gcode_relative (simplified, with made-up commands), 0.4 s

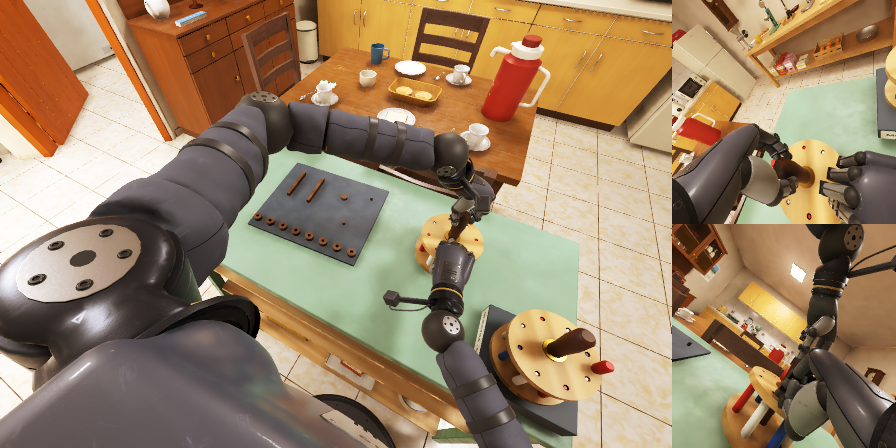R 551 81 94, 70 24 -67, 63 22 74, 0, tips 21 44 80, 17 46 124, 6 44 75, -10 40 66, -23 39 60. L 611 76 159, -1 1 -100, -82 58 1, 23, tips 16 -27 124, 23 -65 125, 6 -66 125, -9 -41 57, -21 -41 52. Base. Head 39 52. Camera 108 47 673, 48 38 -79, 63 -78 0

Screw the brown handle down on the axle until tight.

T2 G91 G1 X0.8 Y0.0 Z-0.1 A-0.1 B0.1 C-29.3 S8.4
T2 M100 (thumb) -1.1 0.4 0.1
T2 M100 (ring) -1.0 -0.7 -0.6
